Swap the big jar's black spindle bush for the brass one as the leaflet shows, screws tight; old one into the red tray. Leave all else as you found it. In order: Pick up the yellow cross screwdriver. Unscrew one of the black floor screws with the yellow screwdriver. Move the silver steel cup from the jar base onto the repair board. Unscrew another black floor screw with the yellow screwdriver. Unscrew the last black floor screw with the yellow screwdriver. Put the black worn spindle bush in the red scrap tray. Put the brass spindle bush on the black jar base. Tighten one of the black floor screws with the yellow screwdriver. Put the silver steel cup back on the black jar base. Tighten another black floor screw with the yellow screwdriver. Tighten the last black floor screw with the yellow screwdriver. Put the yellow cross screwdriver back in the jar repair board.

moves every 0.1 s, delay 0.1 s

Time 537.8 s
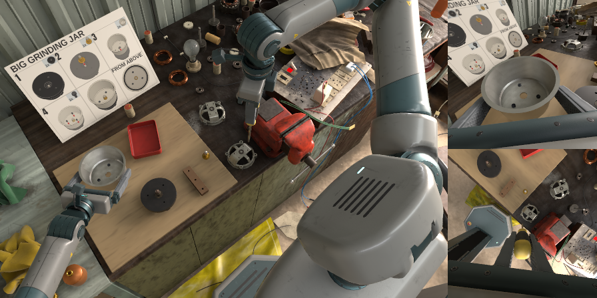C561 R520691378501600500530500595029e593624419 L411752367511549586599500488121e401695228

L501530498
L501520499
L501513499
L501508499
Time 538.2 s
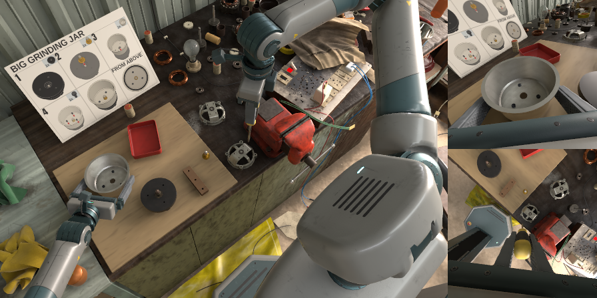C561 R520691378501600500530500595029e593624419 L411762367511549586599500488121e402698229

L501505499
hold
L502501499499500500510
hold
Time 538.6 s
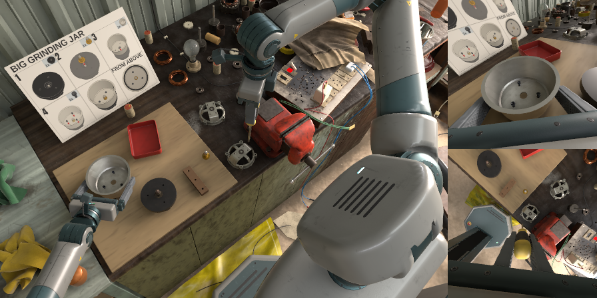C561 R520691378501600500530500595029e593624419 L411764367510549586599500488121e402699230

hold
L501500499500500500500
hold
hold
hold
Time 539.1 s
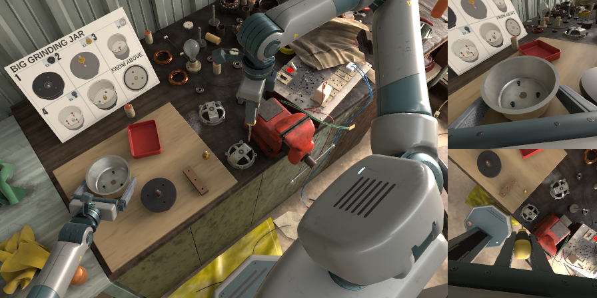C561 R520691378501600500530500595029e593624419 L411764367511550586599500488128e402699230

L501499496
L500498491
R501499499 L499495482
L498490473
L498481465
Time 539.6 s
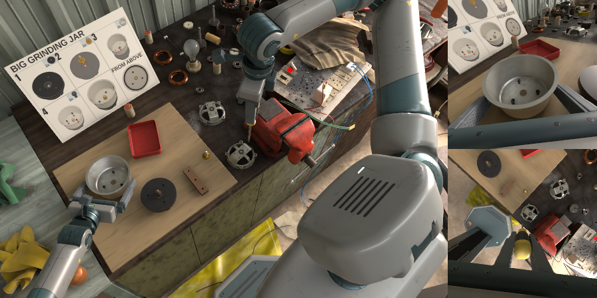C561 R520691378501600499530500595029e593624419 L410764363510550586599500488128e402697225

L498472460
L501462461499501500500e495467463
L508456466498501501500e496466467
L524458474494503501500e497473477
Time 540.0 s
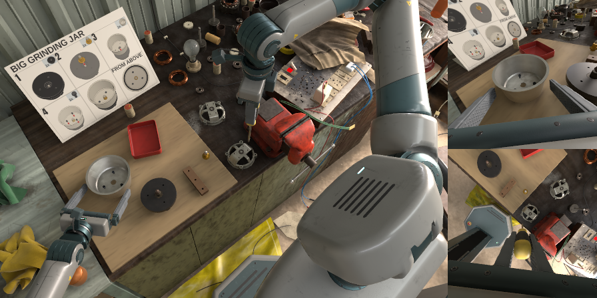C561 R520691378501600500530500595029e593624419 L409754351510550586599500488128e401688212

L541464481490505502500
L557473487486507503500
L567480490483509504460
L572485491482510504460
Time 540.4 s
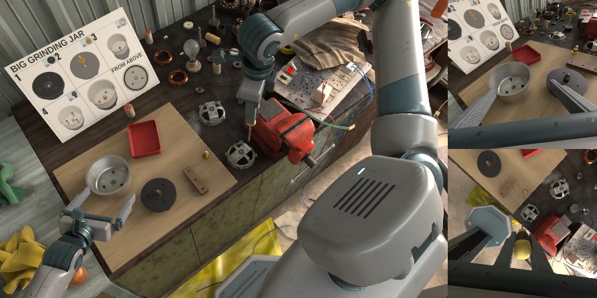C561 R520691378501600500530500595029e593624419 L422743344513560579598501483128e400684210

L569488491483510504460e491494539
L557490492486508503460
L542493494489506502467
L525495496
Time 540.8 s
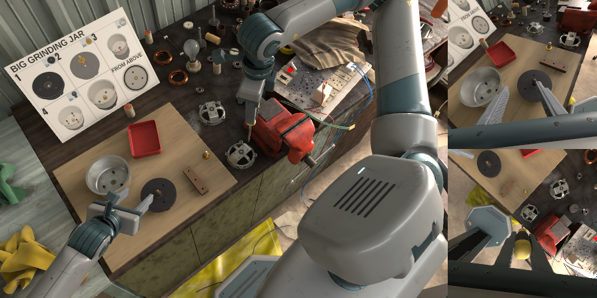C561 R520691378501600500530500595029e593624419 L443740342517574565596501473044e398682221

hold
hold
hold
hold
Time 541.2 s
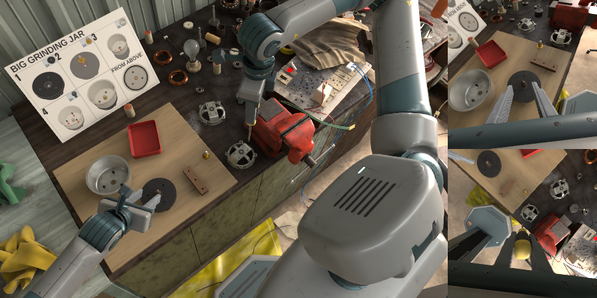C561 R520691378501600500530500595029e593624419 L448739341519576562596500471045e397682224

hold
L502505503
L503512506
L505523512
L506530517
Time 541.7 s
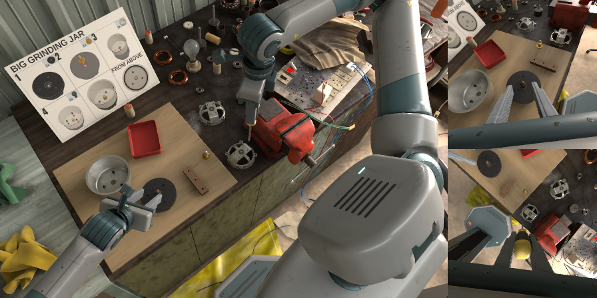C561 R520691378501600500530500595029e593624419 L448742343519577562596500471045e398685226

L507532520
L507530519500500500500
L506522514
L504513509
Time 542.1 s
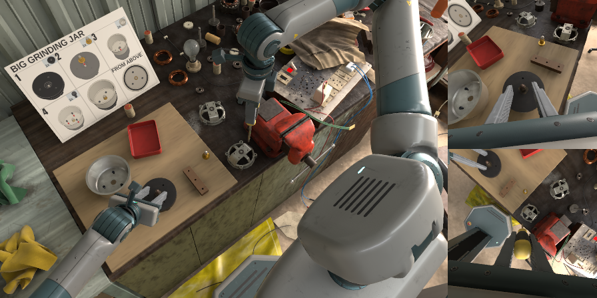C561 R520691378501600500530500595029e593624419 L450753350519577561596500470045e400692233

L502506504
hold
hold
L501499500
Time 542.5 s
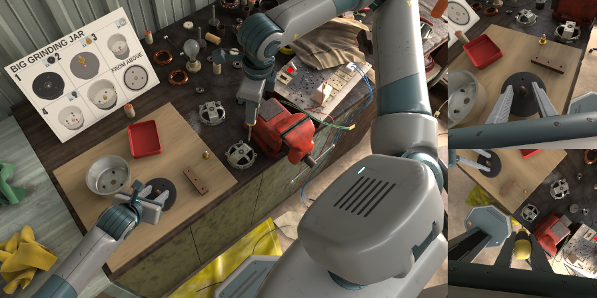C561 R520691378501600500530500595029e593624419 L451754351519577561596500471045e400693234

L501499500500500500460
L501499500500500500460
L501499499500500500466
hold
hold
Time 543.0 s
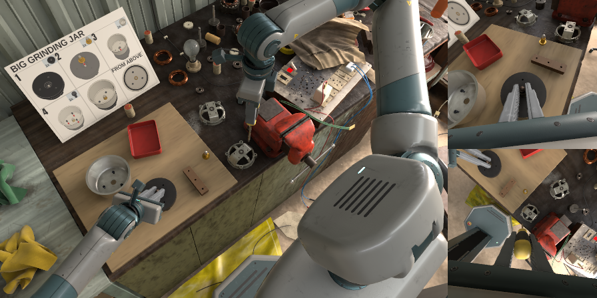C561 R520691378501600500530500595029e593624419 L451754351519577561596500471015e400693234

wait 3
L500499499
hold
hold
L500496499
L500493499e498493504
L500485500
L499479503
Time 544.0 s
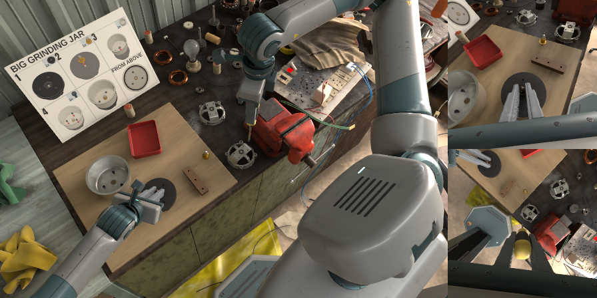C561 R520691378501600500530500595029e593624419 L451753351519577561596500471015e400692234

L496476512
L493478524
L488485540
L483493553e501493546
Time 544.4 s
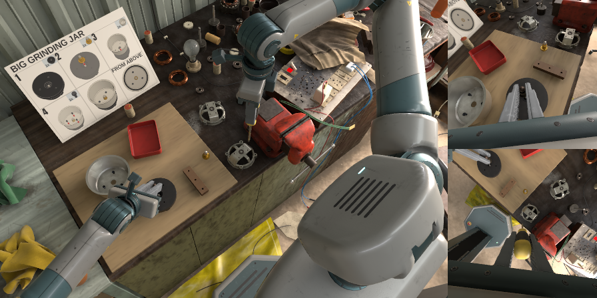C561 R520691378501600500530500595029e593624419 L448746357519577561596500470015e399688240

L479498562
L478501565
L477502566
L478503566
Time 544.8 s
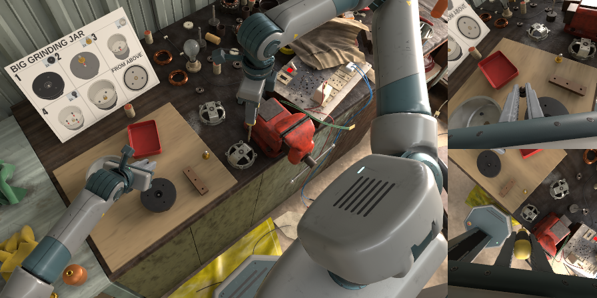C561 R520691378501600500530500595029e593624419 L442746376520577561595499470015e400687257

L478502564
L480502559
L484502547e516499544
L488501533e512497532
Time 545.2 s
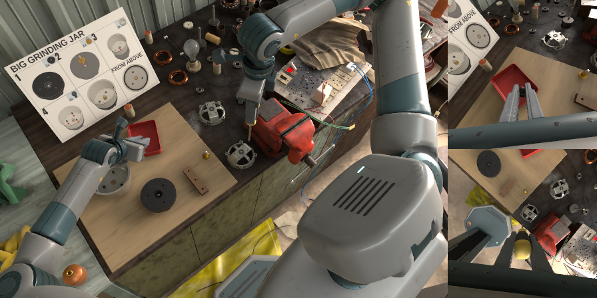C561 R520691378501600500530500595029e593624419 L435747397520577561595499470015e406687274

L493500518e508499520
hold
L499499501
hold
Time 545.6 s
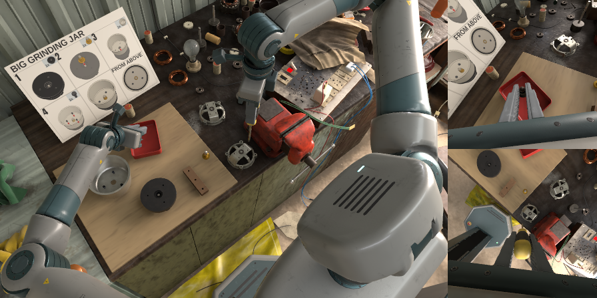C561 R520691378501600499530500595029e593624419 L433748404519577561596500470015e407687278

hold
L500504499
L500510499
L500519499
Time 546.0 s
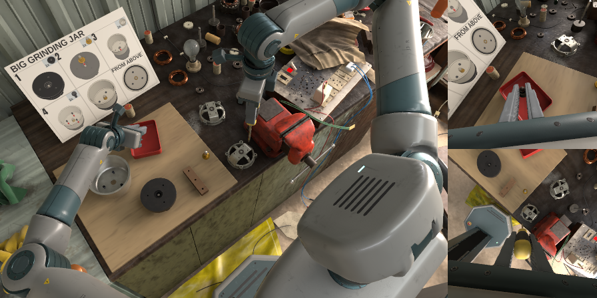C561 R520691378501600499530500595029e593624419 L432749404519577561596500471015e407687278

L500525498
L500527498
L500524498
L500516499
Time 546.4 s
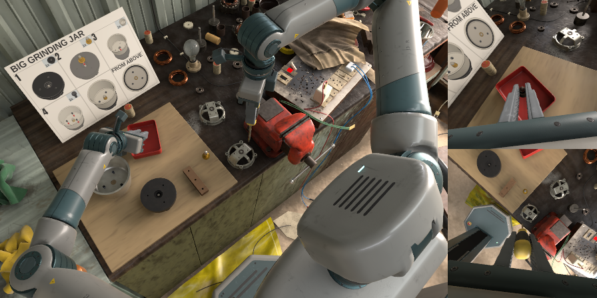C561 R520691378501600499530500595029e593624419 L432758404519577561596500470015e409692279

L500510499
hold
L500501499500500500521
hold
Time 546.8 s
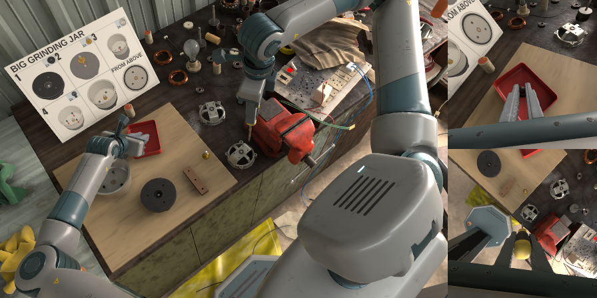C561 R520691378501600499530500595029e593624419 L432761404519577561596500470034e410694279

hold
hold
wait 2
L500494497
L500489494
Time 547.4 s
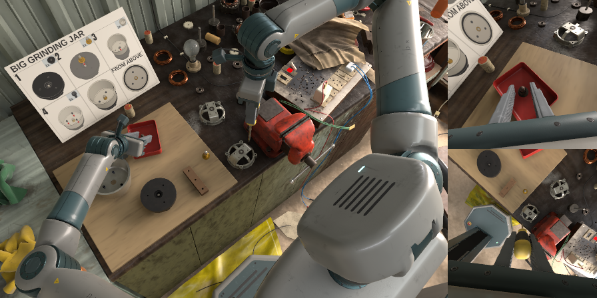C561 R520691378501600499530500595029e593624419 L432760403519577561596500470036e410694279

L499478489
L501469484500500500509
L509466480
L521468477
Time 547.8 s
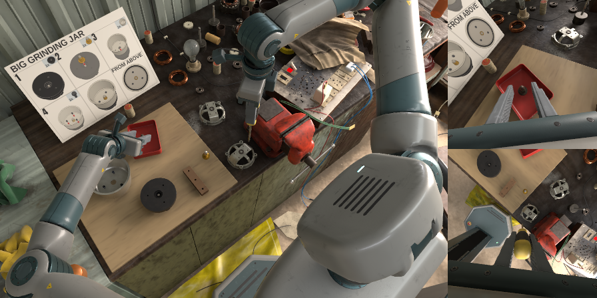C561 R520691378501600499530500595029e593624419 L432752399519577561596500471045e406689274

L539477476
L552486475e497499493
L562494475e501505498
L566497475
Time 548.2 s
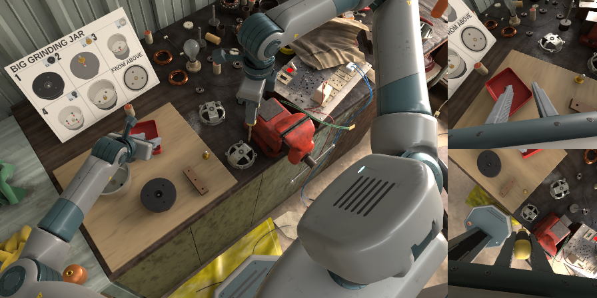C561 R520691378501600499530500595029e593624419 L450746391519577561596500471045e405688271

L568499475
L568498475
L565498476
L560498478e513517515
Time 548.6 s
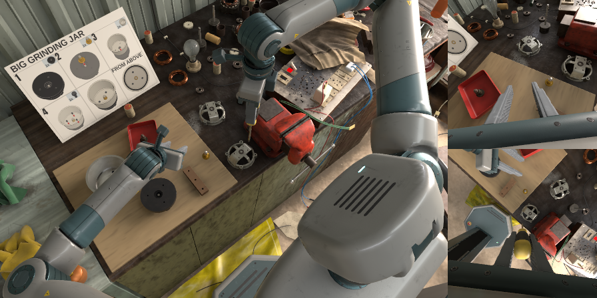C561 R520691378501600499530500595029e593624419 L469746384519577561596500471045e408694273

L548499483e511513514
L535499487
L519499492
hold
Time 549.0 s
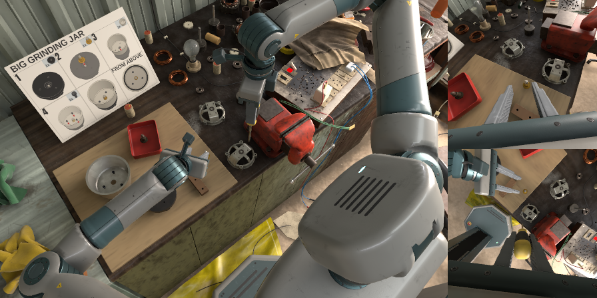C561 R520691378501600499530500595029e593624419 L482746379519577561596500471045e411698277

L503499498
hold
L501499499
hold
L501502500
L502508503
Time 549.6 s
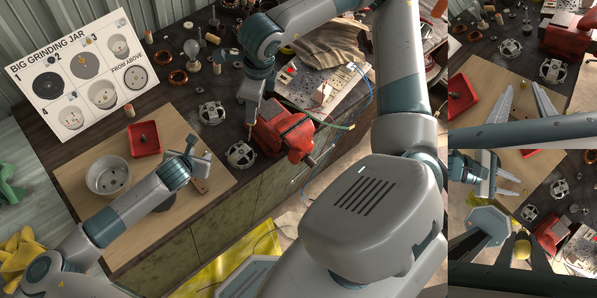C561 R520691378501600499530500595029e593624419 L483746379519577561596500471045e411698277

L504517508
L506527514
L506532517
L507531518e515516511
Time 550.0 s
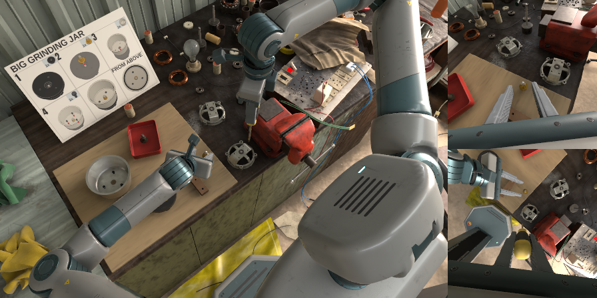C561 R520691378501600500530500595029e593624419 L485755384519577561596499470045e415703279

L506525516501500501500
L504516512
L502509506
L501504502
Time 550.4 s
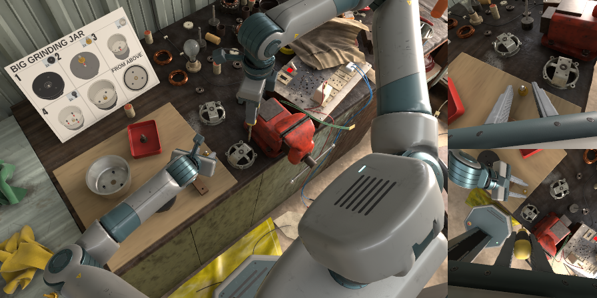C561 R520691378501600499530500595029e593624419 L486761388519577561596500470045e418707282

hold
hold
hold
L500498499500500500460
L500498499500500500460
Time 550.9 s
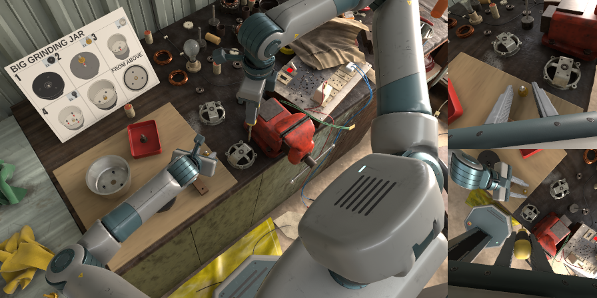C561 R520691378501600499530500595029e593624419 L486762388519577561596500471044e419707282

L500498499500500500469
L500499499
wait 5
L499499498
hold
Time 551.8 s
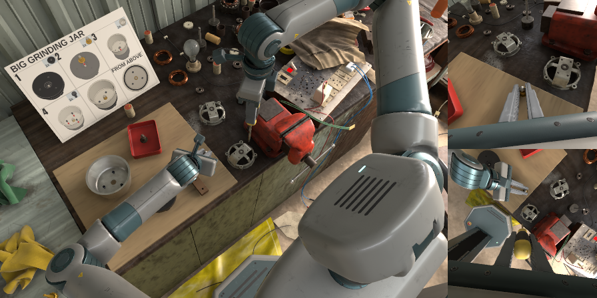C561 R520691378501600499530500595029e593624419 L486761388519577561596500471015e419707282

hold
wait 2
L501496499
L500491499
L499481497
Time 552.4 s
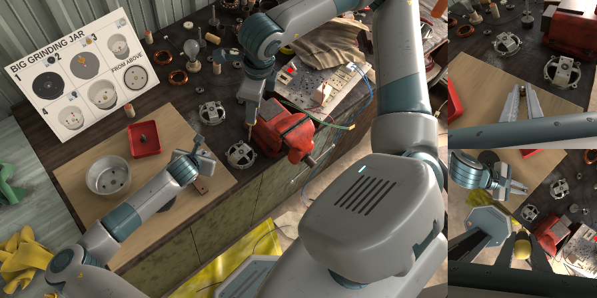C561 R520691378501600499530500595029e593624419 L486761388519577561596500471015e418706282

L495472494
L487464484e481476490
L477461474
L464466461
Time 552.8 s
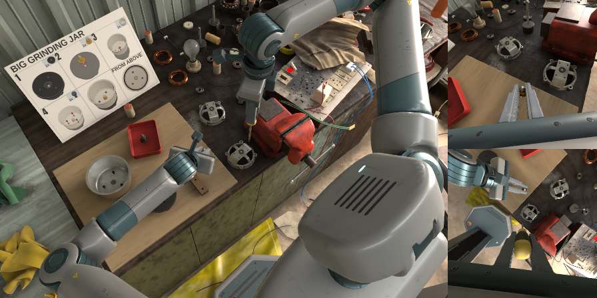C561 R520691378501600499530500595029e593624419 L482751384518577562596501471015e413700280

L455476452
L449486446e468478432
L447494443e471478425
L448500443e477479424
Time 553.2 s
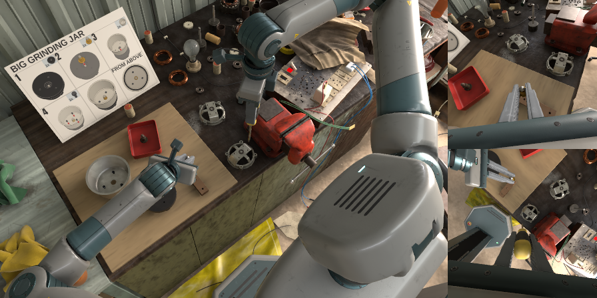C561 R520691378501600499530500595029e593624419 L467745368519577562596501471015e403693259

L451504446e483481426
L460505456
L471505468
L484504482
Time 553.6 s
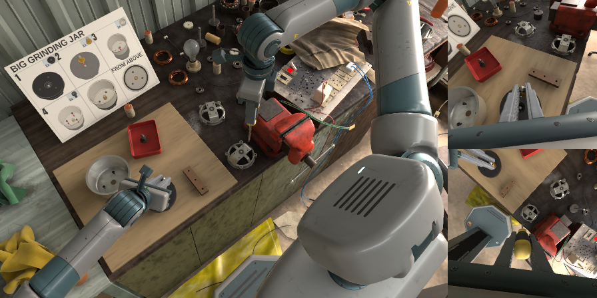C561 R520691378501600499530500595029e593624419 L453746354519577562596500470015e398688237

L493502491
L498500497
hold
hold
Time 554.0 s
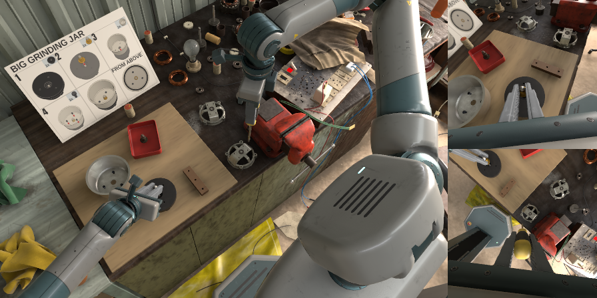C561 R520691378501600499530500595029e593624419 L450747351519577561596500470015e398687235

L500501499
L501504499
L501509499
L501512499
L500513499
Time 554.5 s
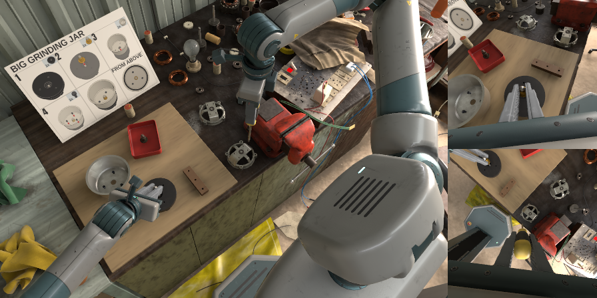C561 R520691378501600500530500595029e593624419 L450749350519577561596500470015e399689234

L500512499
L501511499
L501509499
L501507499
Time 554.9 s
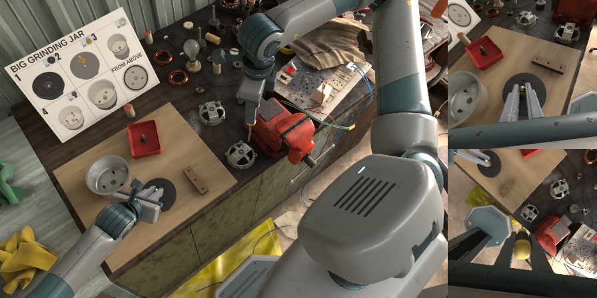C561 R520691378501600500530500595029e593624419 L450753350519577561596500470015e399691234

L500505499
hold
L500501499500500500500
hold
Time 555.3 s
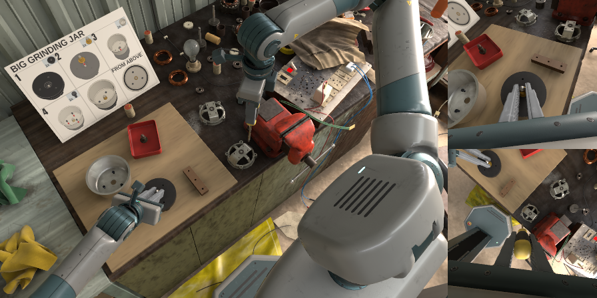C561 R520691378501600500530500595029e593624419 L450754350519576562596500470015e400692234

hold
L500501499500500500525
hold
hold
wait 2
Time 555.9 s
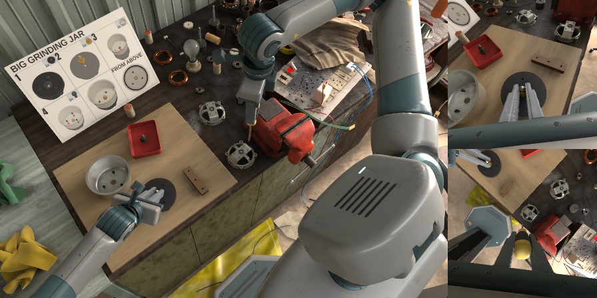C561 R520691378501600500530500595029e593624419 L450755350519576562596500470034e400692233

hold
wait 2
L501499499
L501496498
L500490496
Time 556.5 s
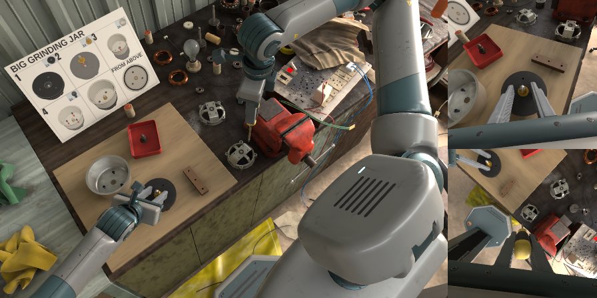C561 R520691378501600500530500595029e593624419 L450755350519576562595500470040e400692233

L497476492e494482494
L493462488501500500540
L486449487503498500540
L476442489506497499540
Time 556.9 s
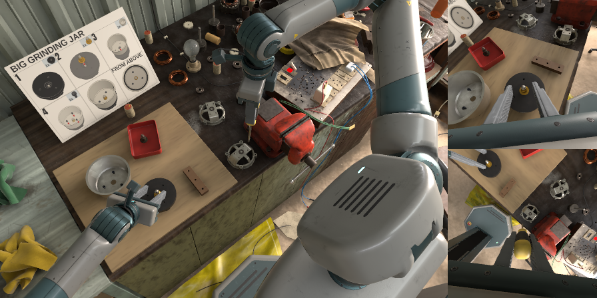C561 R520691378501600499530500595029e593624419 L447742347518575563596501472087e398685229

L462445494509495498540
L449453500513493497540e500475460
L439472503515492497512
L435490505516492497500
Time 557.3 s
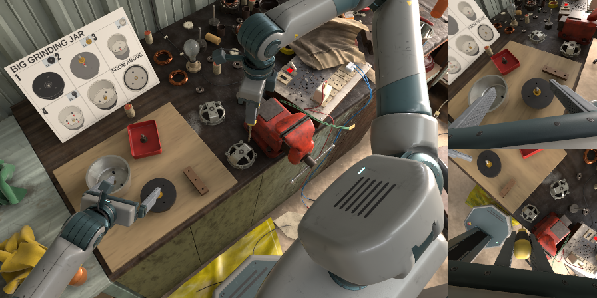C561 R520691378501600500530500595029e593624419 L433729346516567573598501478127e397677217

L441515504514493497500
L450534503513494498500
L461551502510495498500
L469558501508496499500
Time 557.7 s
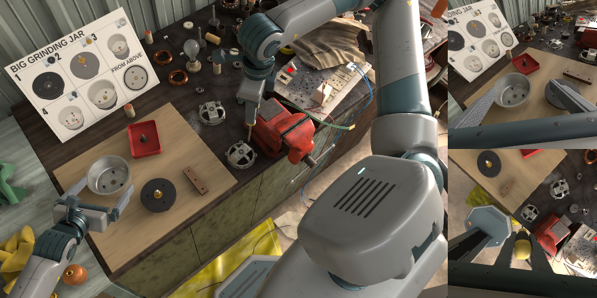C561 R520691378501600500530500595029e593624419 L415737348513555583599500485127e400681210

L478552501506497499500e503519508
L485539500e501512509
L492522499502498500500e500506507
L497510499501499500500e500503504
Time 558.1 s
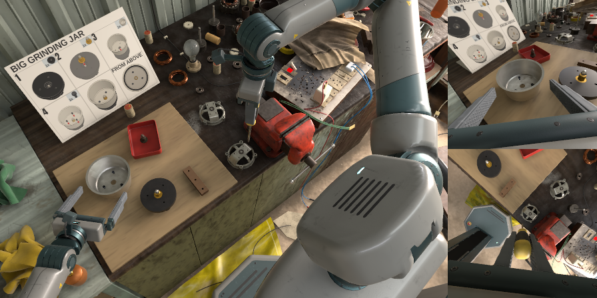C561 R519691378501600500530500595029e593624419 L409752348511550586599500487127e400685212

Le500502503
hold
hold
hold
L502501503
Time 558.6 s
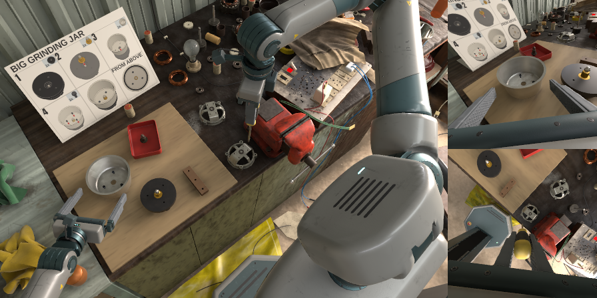C561 R520691378501600500530500595029e593624419 L408753348511550586599500488127e401686212

L503504507
L503510514
L503515519
L504518524
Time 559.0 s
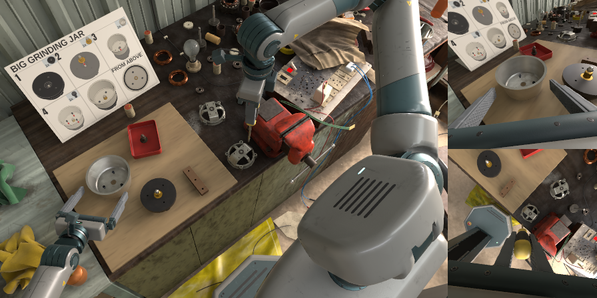C561 R520691378501600500530500595029e593624419 L409757353511550586599500487127e401689215

L504519526
L504516525
L504512523
L503507520
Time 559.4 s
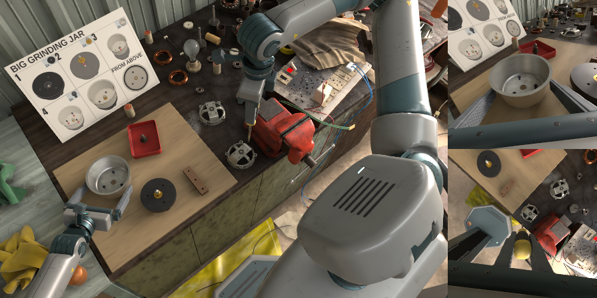C561 R520691378501600500530500595029e593624419 L410762360511550586599500487127e401695224

L503505518e501508520
L502502514e500504516
L502501510e500503512
Le500501508
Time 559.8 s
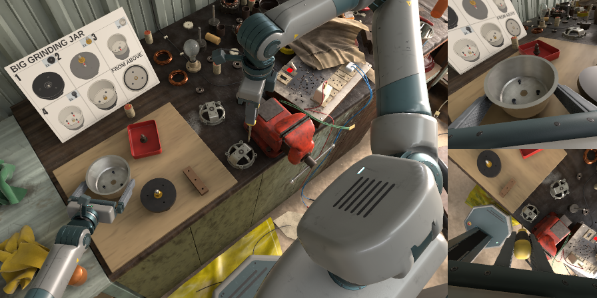C561 R520691378501600500530500595029e593624419 L410763366511550586599500487127e402697229

L502499502
hold
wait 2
L501499500500500500497
hold
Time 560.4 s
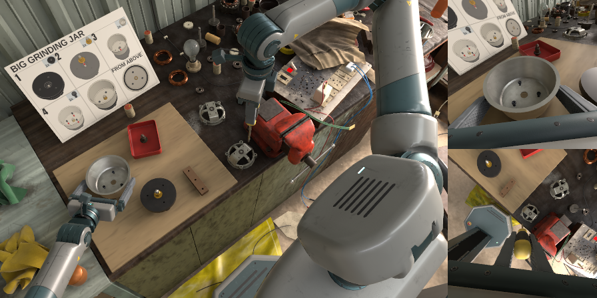C561 R520691378501600500530500595029e593624419 L410764366511550586599500488125e402697229

L501499500500500500497
hold
L501499499500500500497
hold
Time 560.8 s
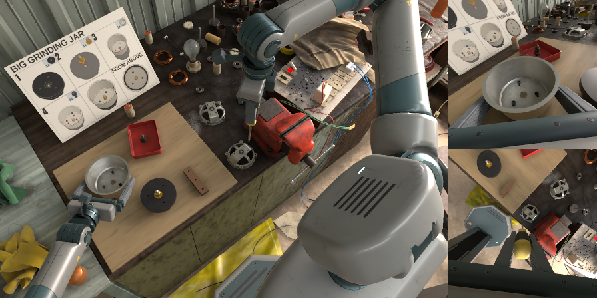C561 R520691378501600500530500595029e593624419 L410764366511550586599500487122e402697230

hold
hold
hold
L502498499
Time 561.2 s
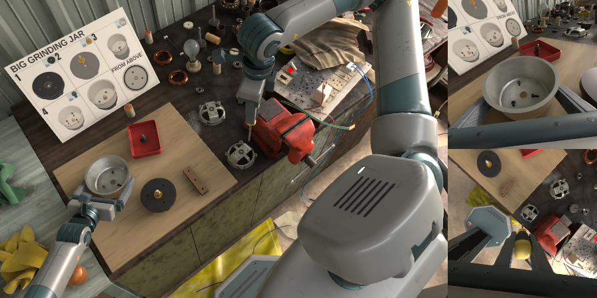C561 R520691378501600500530500595029e593624419 L410764366511550586599500487122e402697230

L503498499
hold
hold
hold
L502498500500500500490
